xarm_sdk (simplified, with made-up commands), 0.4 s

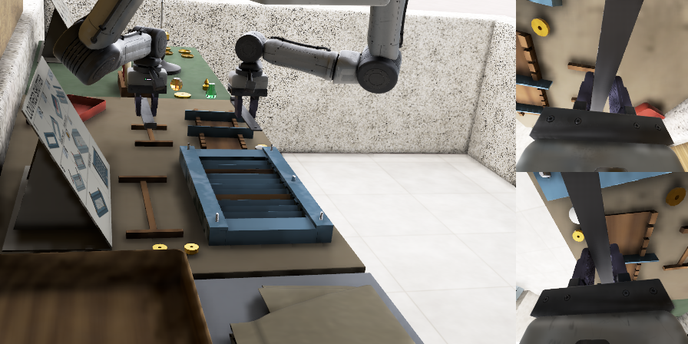R 380 -137 910, 0 0 -100, 32 95 0, 27. L 463 110 910, 0 0 -100, 32 95 0, 27. Base. Camera -1085 807 1412, 77 -53 -36, -53 -84 9
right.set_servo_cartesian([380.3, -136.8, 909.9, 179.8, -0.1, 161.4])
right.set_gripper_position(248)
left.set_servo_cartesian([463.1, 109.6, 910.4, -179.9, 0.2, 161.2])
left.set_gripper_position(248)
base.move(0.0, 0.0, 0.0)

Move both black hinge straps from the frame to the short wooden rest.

right.set_servo_cartesian([379.3, -136.5, 910.3, 179.8, -0.1, 161.4])
right.set_gripper_position(2)
left.set_servo_cartesian([461.8, 110.2, 910.4, -179.8, 0.0, 161.1])
left.set_gripper_position(0)
base.move(84.3, -28.6, 0.0)
